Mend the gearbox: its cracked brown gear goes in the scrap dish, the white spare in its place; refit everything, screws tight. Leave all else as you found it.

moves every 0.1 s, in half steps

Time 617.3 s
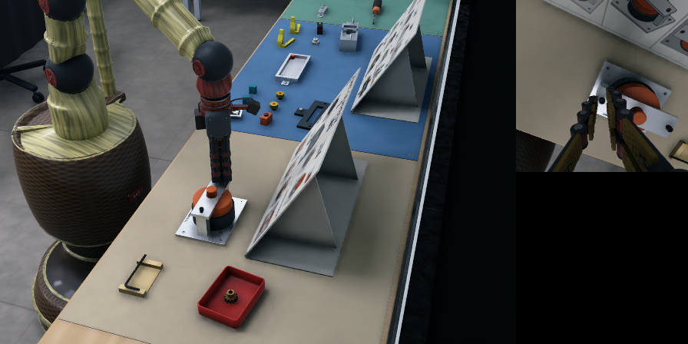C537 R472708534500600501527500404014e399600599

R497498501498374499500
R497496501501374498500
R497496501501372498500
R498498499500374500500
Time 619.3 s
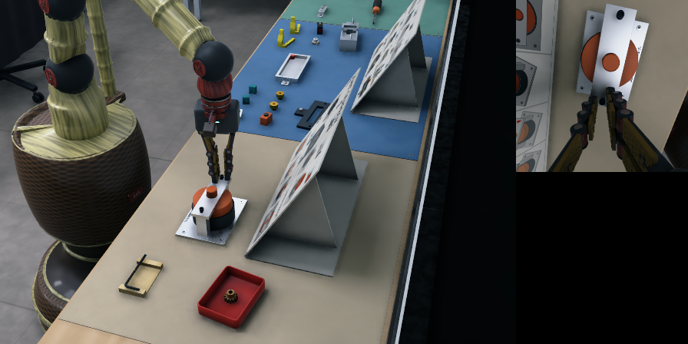C537 R472709533500600500400500496014e399600599

R499500502500382500494
R499498502500424500500
R497498501500468500500
hold
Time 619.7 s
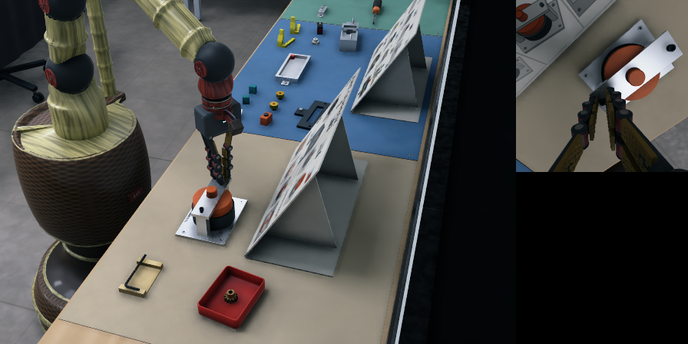C537 R472709534500600500418500443012e400600599

R497496501
hold
R497496501500510500500
R497496501500550500500
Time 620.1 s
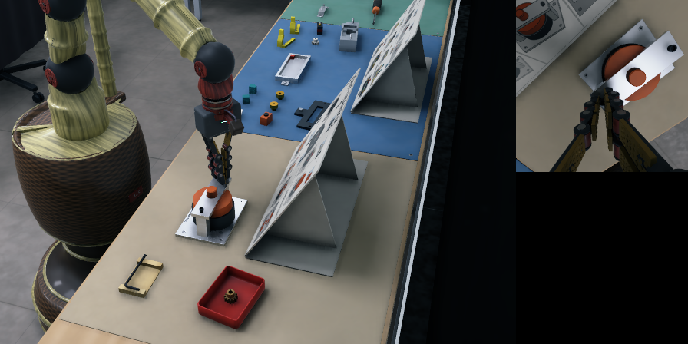C537 R472709534500600500417500444007e400600599

R498496499500596500500
R497496498500622500500
R497496498499626502500
R497496498499626502500
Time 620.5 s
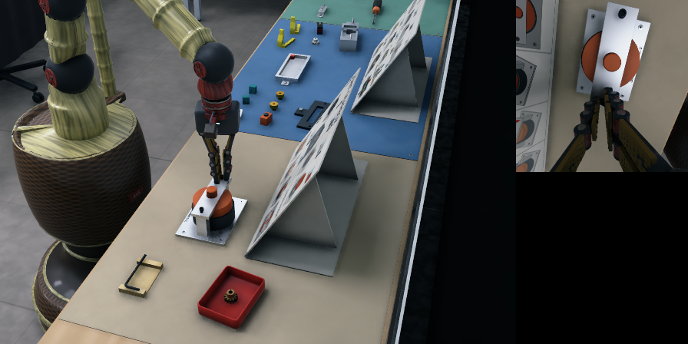C537 R472709533500600500401500517007e400600599

R496496500499626502500
R496496500500626500500
R496496500499626502500
R496496500499626502500
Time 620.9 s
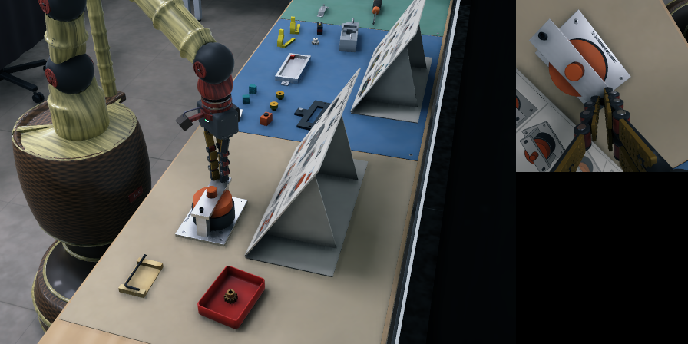C537 R472709533500600500452500587007e400600599

R496496500499626502500
R496496500500626500500
R496496500500626500500
R496496500500626500500
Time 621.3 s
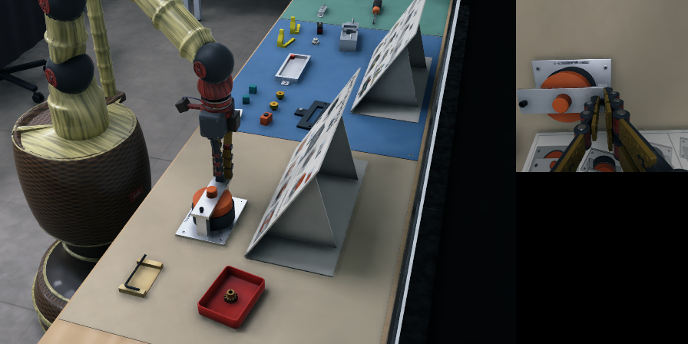C537 R472709533500600500538500593007e399600599

R497496501502626501500
R497496501502628501500
R497496501499628502500
R497496501499626502500
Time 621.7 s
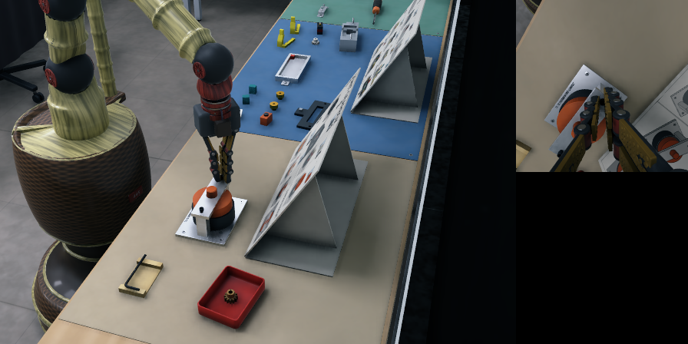C537 R472709533500600500596500527007e400600599

R497496501500626500500
R497496501500626500500
R497496501500626500500
R497496501500626500500
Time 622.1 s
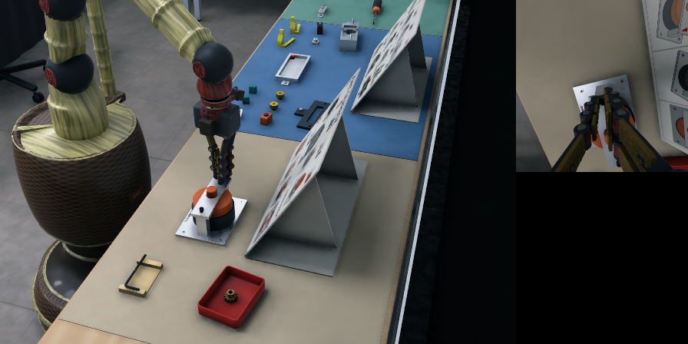C537 R472709534500600500588500452007e399600599

R497496501500626500500
R497496501499626502500
R498498499499626502500
R498498499499626502500
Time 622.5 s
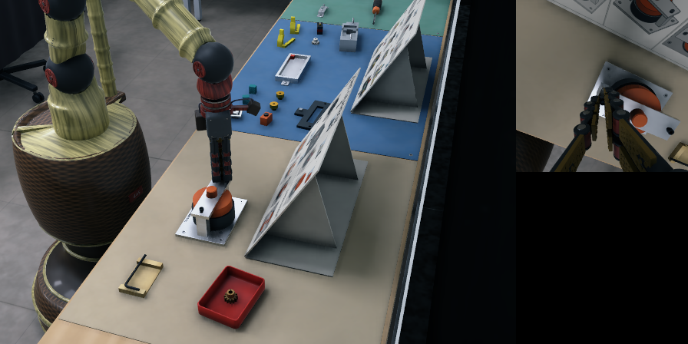C537 R472709534500600500517500401007e399600599

R498498499500618500500
R498498499500576500500
R498498499500532500500
hold
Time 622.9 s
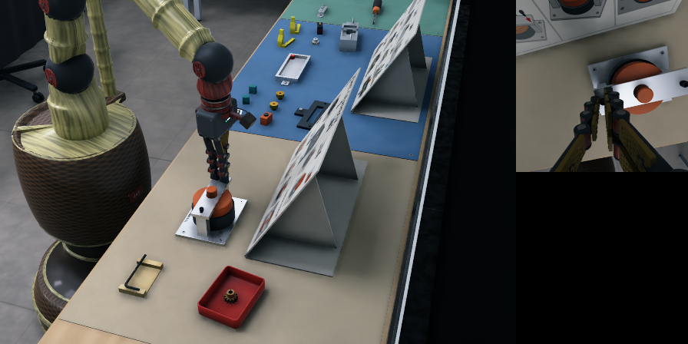C537 R472709534501600500451501413007e399600599

hold
R497496501500498500507
hold
hold
hold
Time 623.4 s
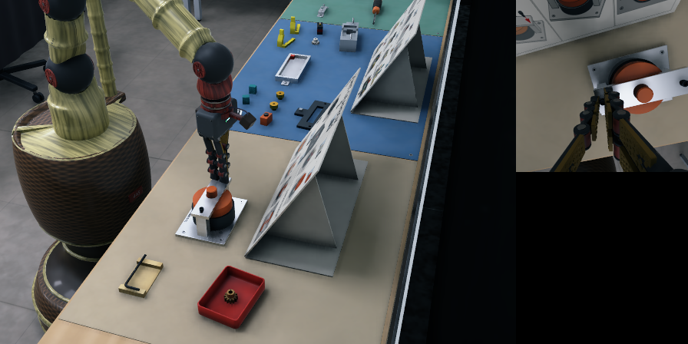C537 R472709534501600500451501413010e399600599

hold
R497498501
R499498502500492500500
R499496502500450500500
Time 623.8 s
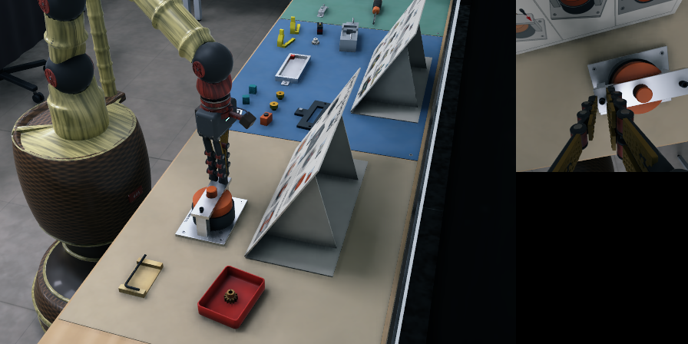C537 R472709534500600500456501410014e399600599

R497494501500404500500
R497494501498378499500
R497494501499374497500
R497496501501374498500
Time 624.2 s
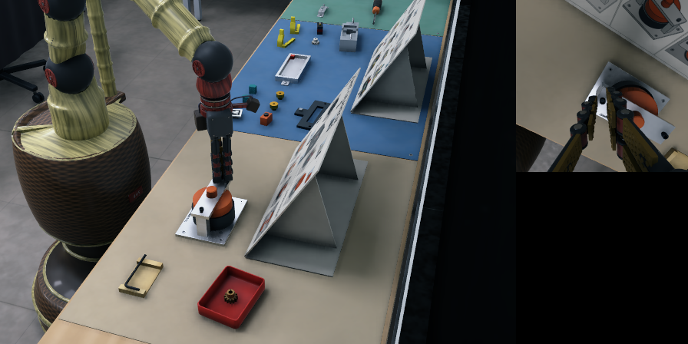C537 R472708534501600500538500407014e399600600

R497498501500374500500
R497498501500374500500
R497496501500374500500
R498496499500374500500
